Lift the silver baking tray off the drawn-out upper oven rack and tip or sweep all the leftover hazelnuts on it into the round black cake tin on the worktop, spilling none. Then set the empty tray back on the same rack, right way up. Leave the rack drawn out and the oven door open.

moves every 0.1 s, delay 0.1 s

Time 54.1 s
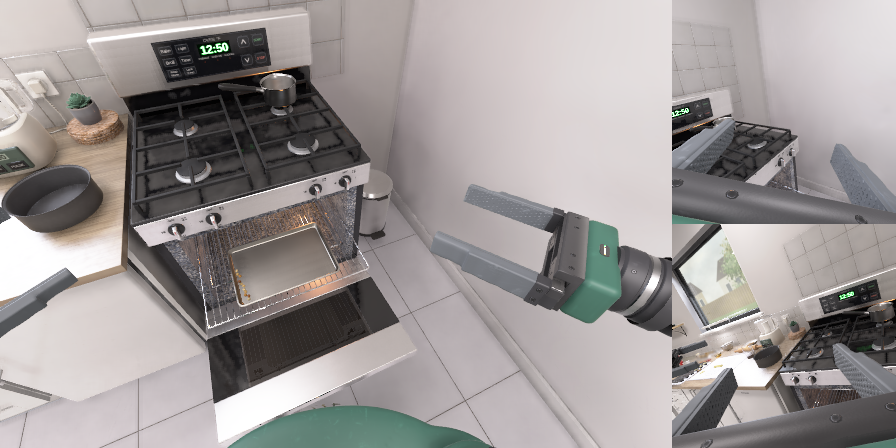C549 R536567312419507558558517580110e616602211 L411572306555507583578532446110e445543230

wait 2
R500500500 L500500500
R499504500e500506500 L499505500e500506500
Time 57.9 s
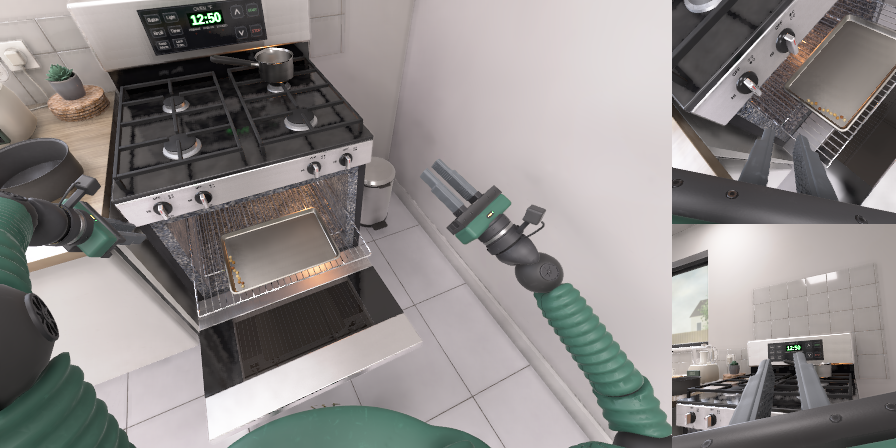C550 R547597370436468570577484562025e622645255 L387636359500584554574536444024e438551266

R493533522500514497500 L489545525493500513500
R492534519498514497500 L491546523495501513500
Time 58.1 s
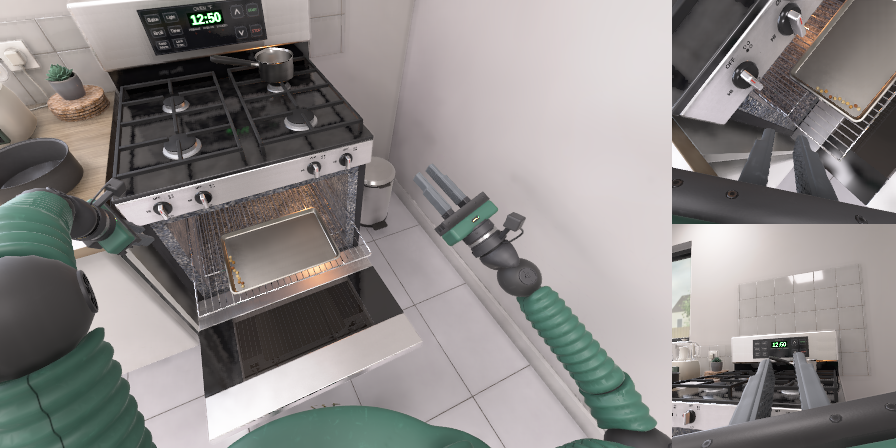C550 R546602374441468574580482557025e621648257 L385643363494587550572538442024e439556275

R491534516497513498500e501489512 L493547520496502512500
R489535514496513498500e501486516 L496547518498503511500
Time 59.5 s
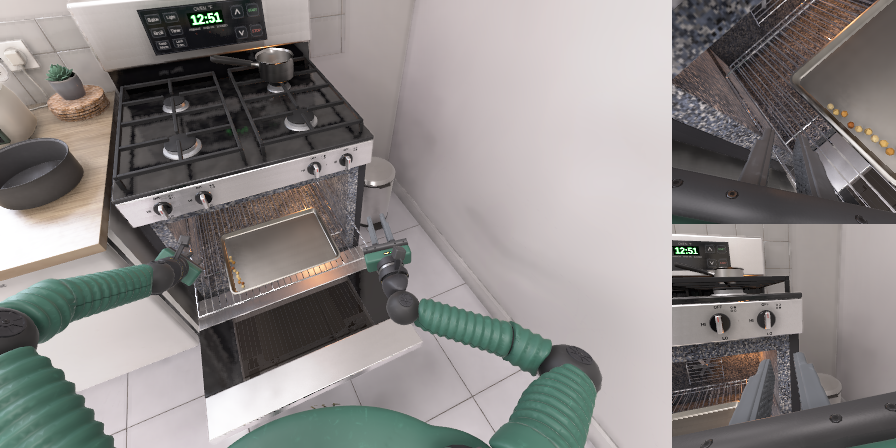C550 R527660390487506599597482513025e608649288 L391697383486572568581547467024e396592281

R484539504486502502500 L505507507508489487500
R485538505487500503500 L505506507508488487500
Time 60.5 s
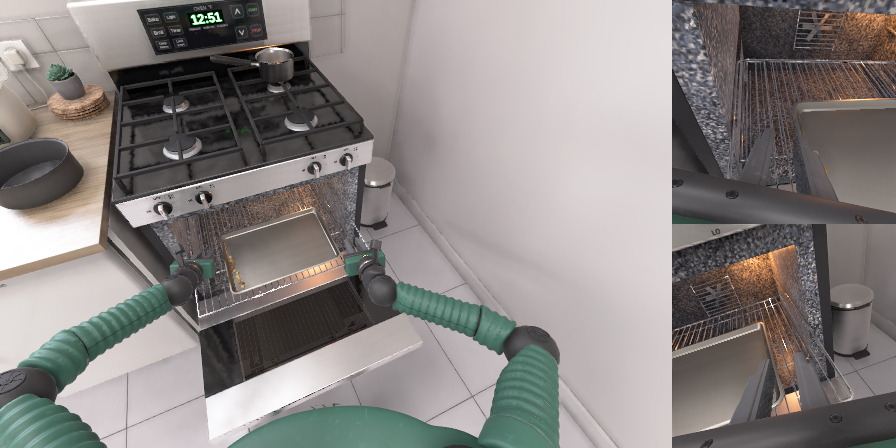C550 R513695396475546585596504527025e596652298 L395704392485559579599506515024e383626272

R491521507490492508500 L503502509506488487500
R489521510492492508500 L502503512506488487500
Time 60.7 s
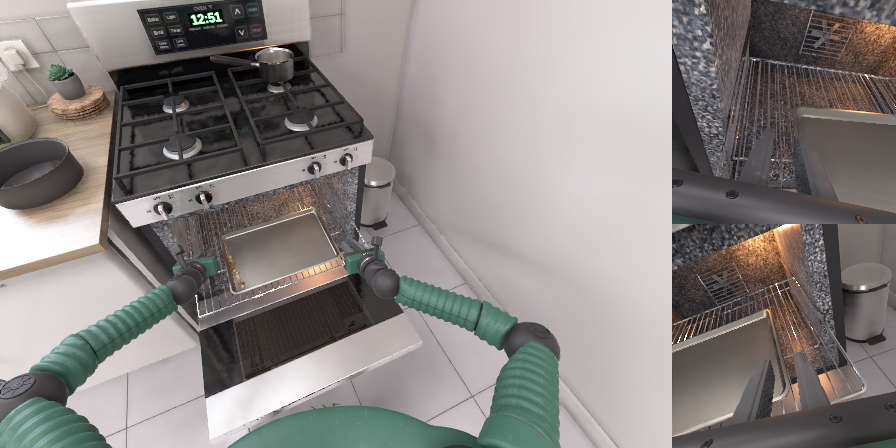C550 R510700398467550580594512531025e596650299 L396705393483558580597496523024e384631272

R487522516493493507500 L500507517506488487500
R485523522494495505500 L498513523505490490500
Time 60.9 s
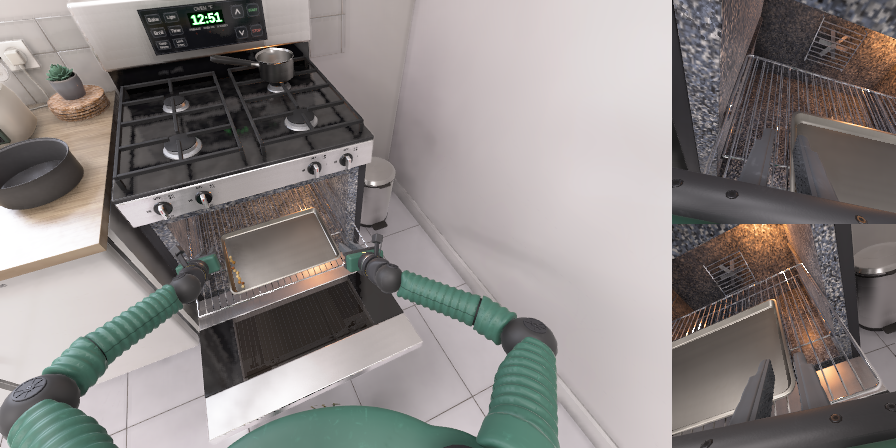C550 R508705401460553575592519536025e595649301 L396706397482556581594485531024e385636272

R483522525497496503500 L494517530504493494500
R485517522499498501500 L493517530502497497500
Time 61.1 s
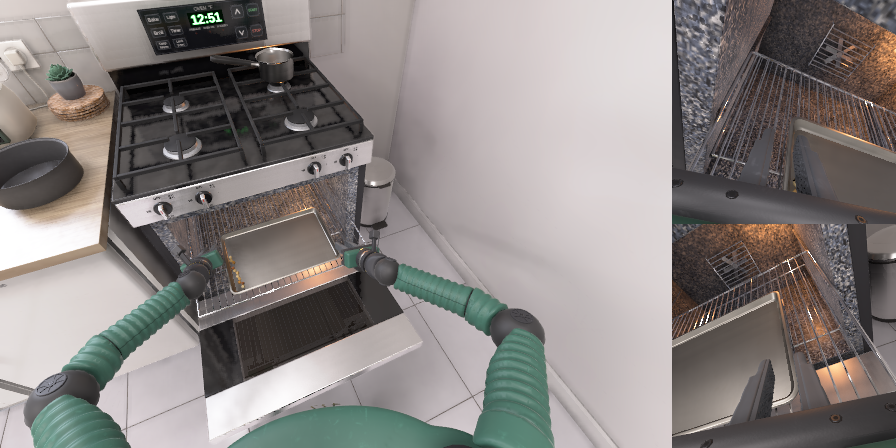C550 R505710406456554572590523538025e590647305 L395710402480555581590478537024e388642275

R490511516 L495512523501499499500
R495505509500500500500 L497505513
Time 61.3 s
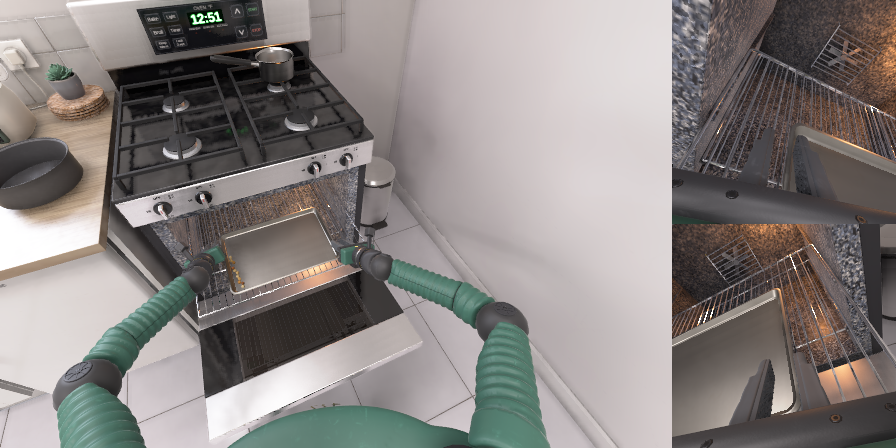C550 R502714410455554571589524539025e584648308 L393714408480555581589476539024e394645280

R498501503 L499500505
hold
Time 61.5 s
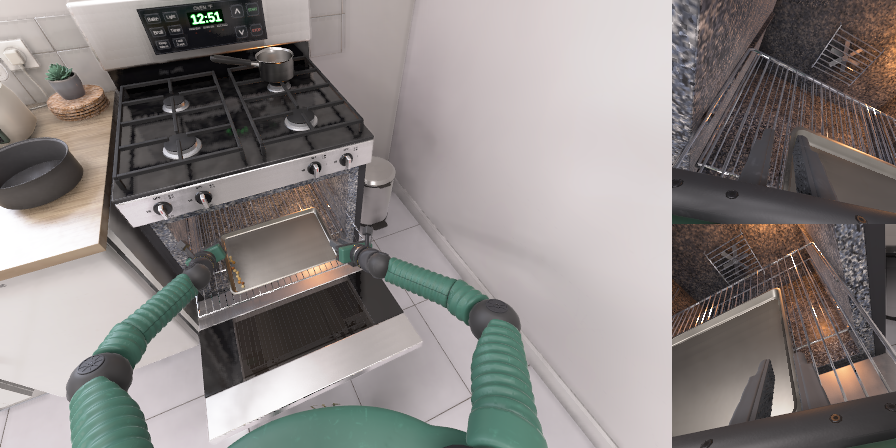C550 R501715412454554571589524539025e581648310 L393715410479555581589476539024e397646283

hold
R500498499
R500498499
hold
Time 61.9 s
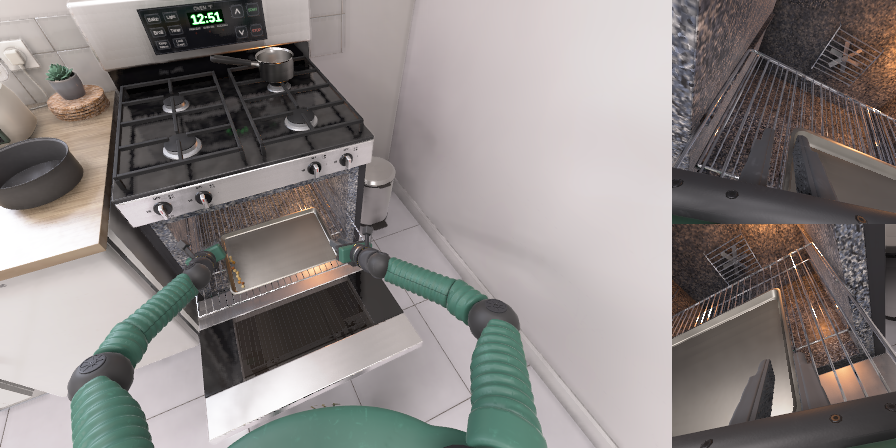C550 R501715412455554571589524539025e581648310 L393715411479554581589476539024e397646284

L501497499
R500497498 L501496499
hold
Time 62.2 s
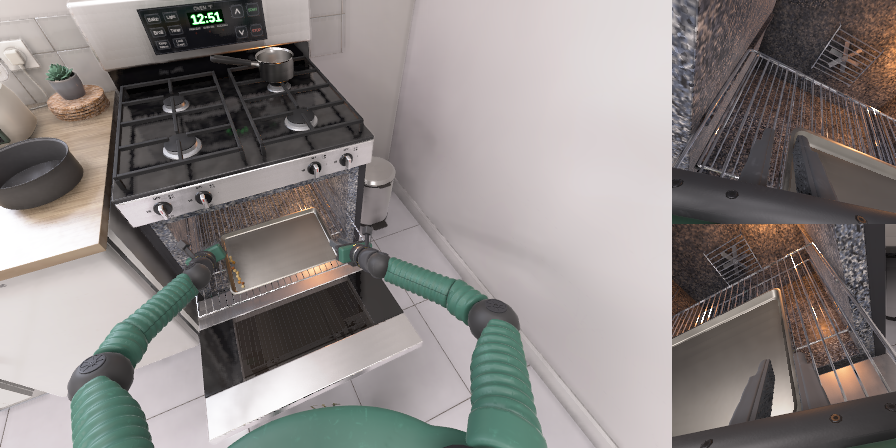C550 R501715412455554571589524539025e581648310 L393715410479554581589476539024e397646284

hold
hold
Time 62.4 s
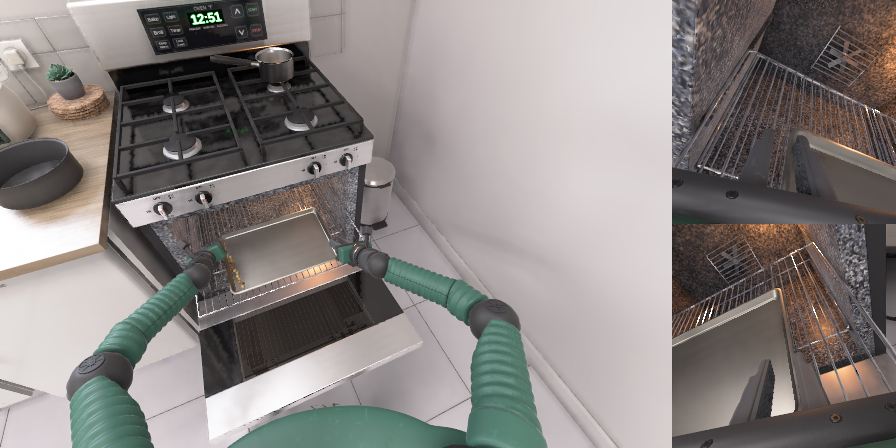C550 R500715412455554571589524539025e581648310 L393715410479554581589476539024e397646284

R502503501500501500500 L504502503500501500500
R502508501 L507506506
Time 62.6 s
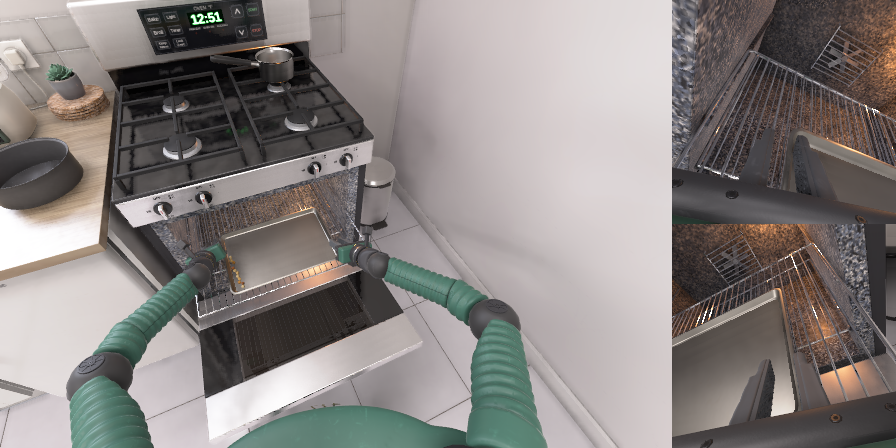C550 R500715412455554571589524539025e581648310 L393715410479554581589476539024e397646284

R499512501500501500500 L508511508500501500500
R497513502 L506512508
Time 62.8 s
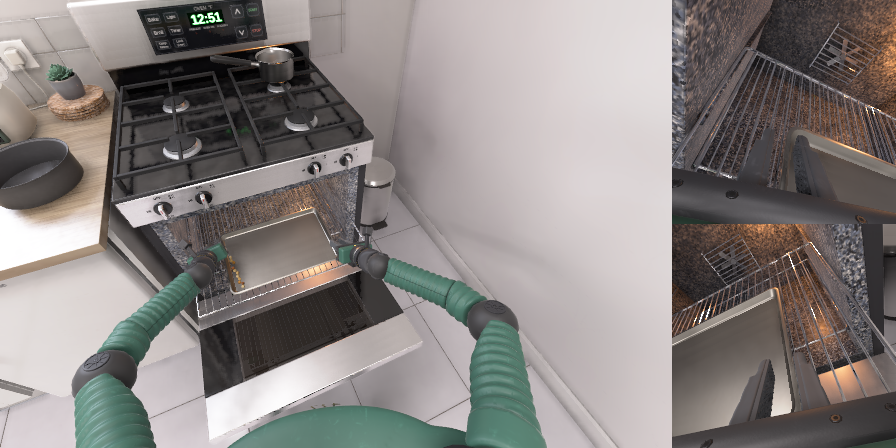C550 R501717412455554571589524538025e580649310 L394716412480555581589476538024e399647285

R497511502 L503511506
R498508501 L502509503
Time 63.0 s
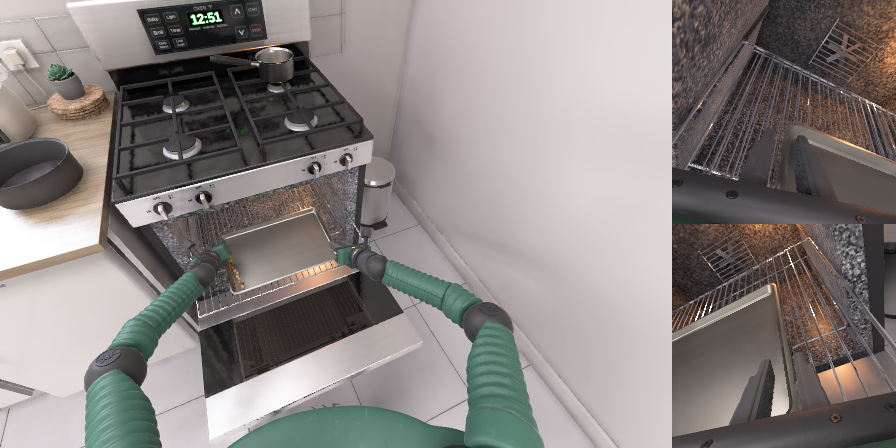C550 R500720413456554571590524537025e578651310 L395719414481555581589476538024e402649287

R499503500 L501504501
R499500499
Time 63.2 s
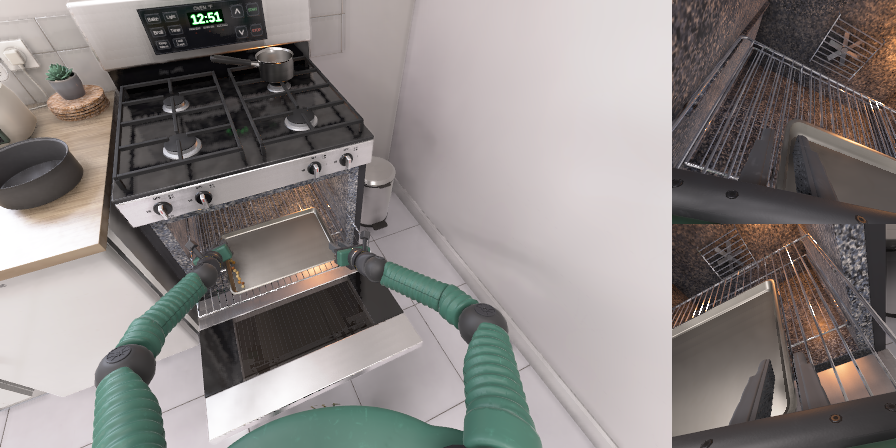C550 R500722413456554571590524537025e576653310 L396722415481555582590476537024e404650289

hold
R501499499500500500476 L501498498500500500476
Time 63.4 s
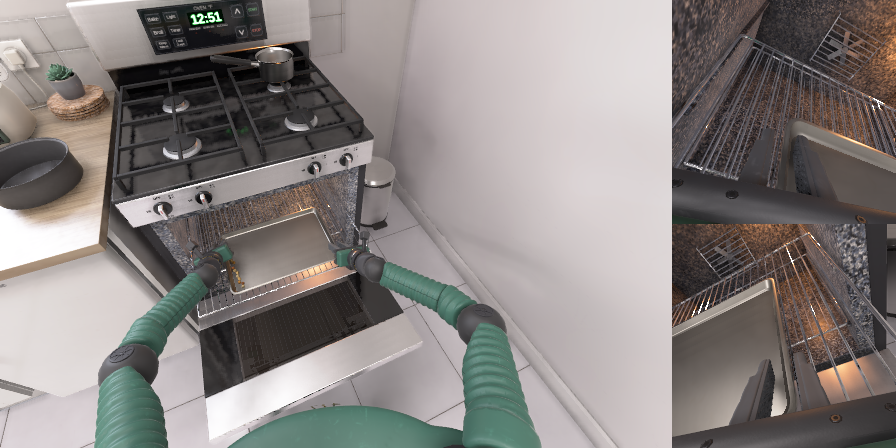C550 R499722413456554571590524537025e576653310 L396722415481554582589476538024e405651289

hold
R501498499
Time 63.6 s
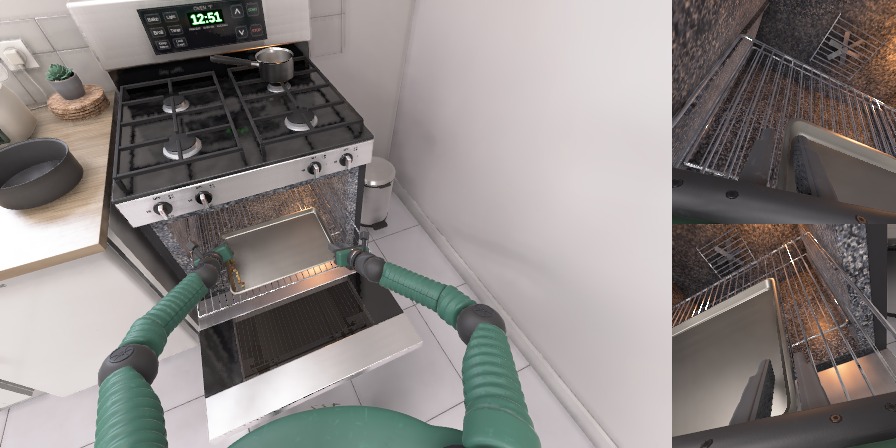C550 R499722413456554571590524537025e576653310 L396722415481555582589476538024e405651289

hold
L500499499
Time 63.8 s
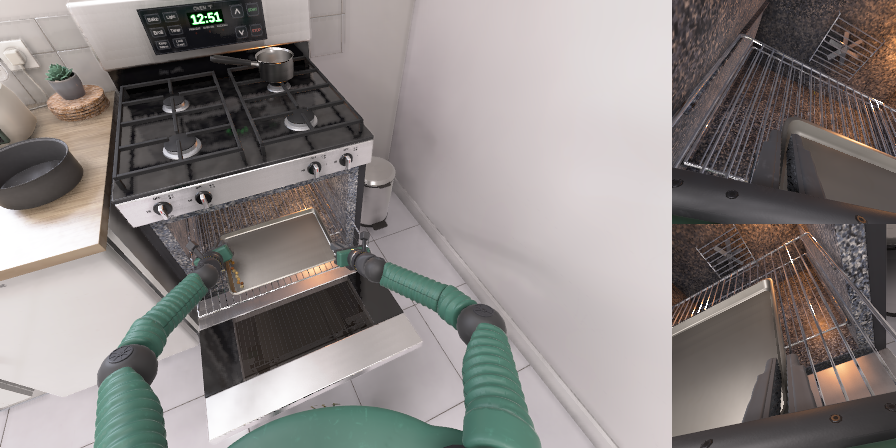C550 R499723413455554571589524537010e576653310 L396722415481554582590476537010e404651288

hold
hold
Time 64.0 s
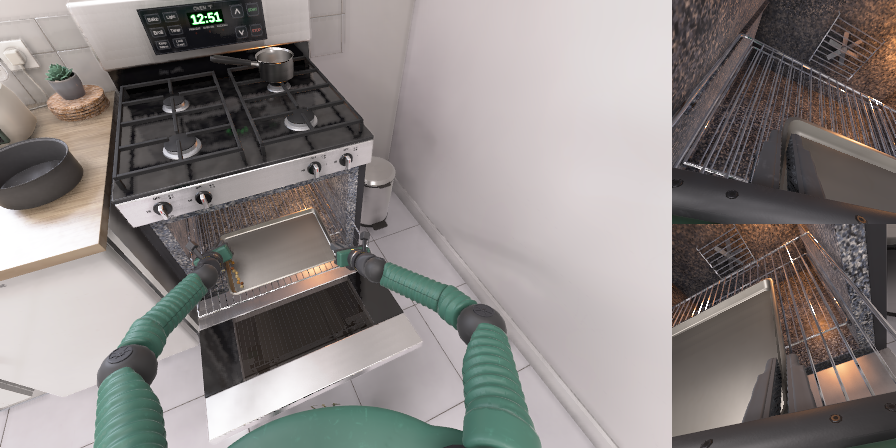C550 R499723413455554571589525537010e576653310 L396722415481554582589475537009e404651288

hold
hold
R500497500
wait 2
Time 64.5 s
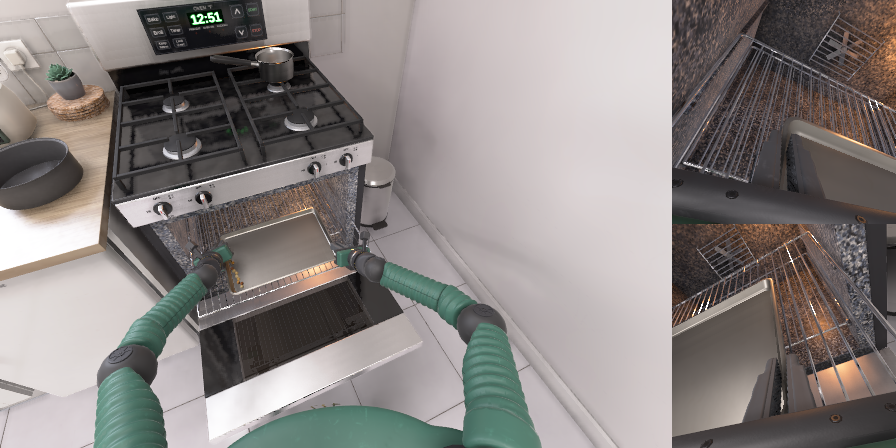C550 R499722413455554571589525537009e576653310 L396722415481554582589475537009e404651288

hold
R501488497 L501490497
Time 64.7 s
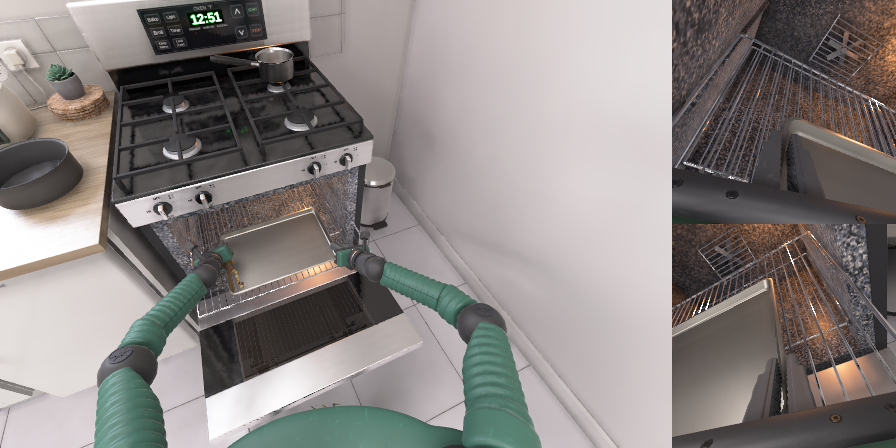C550 R499722413455554571589525538009e576653310 L396722415481554582589475537009e404651288

R503478493 L503479493
R506467484 L506466484
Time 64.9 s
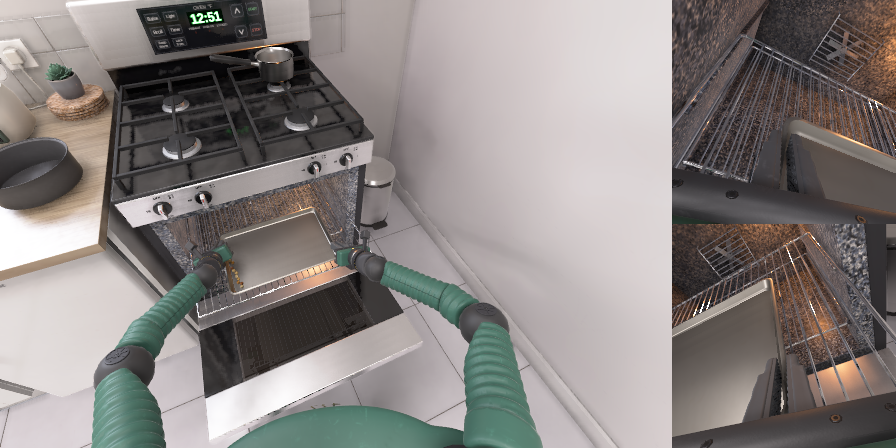C550 R500720412455555571589525537009e577652309 L396721414481555582589475537009e404650287

R510460475 L510460475
R512455469 L512456468
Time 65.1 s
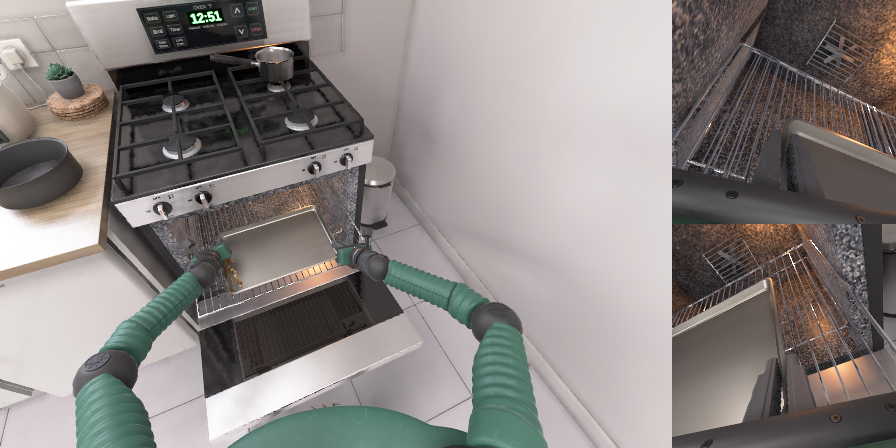C550 R501714408456555571590525537009e582649308 L398714410481555581589475538010e399647284

R512455466 L512455464
R511456464 L511455463500500501500
